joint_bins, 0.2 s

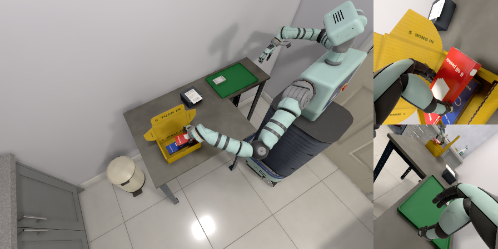R joints 48 60 -38 117 112 -71 -7, 428 -120 942, 2 14 -99, 17 98 14, 52, tips 12 7 104, 18 71 106, 4 71 105. L joints -13 62 42 82 104 -80 -34, 344 684 914, 10 28 -95, -94 34 0, 53, tips 13 -6 105, 17 -72 105, 3 -72 106. Torso joints 237. Base. Camera -77 962 1852, 44 -29 -85, -65 -76 -7

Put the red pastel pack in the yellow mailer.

128 128 128 129 128 128 128 166 128 128 128 128 128 128 128 128 128 158 134 109 87 111 141 120 122 128 128 128 128 128 128 128 128 128 128 128 128 128
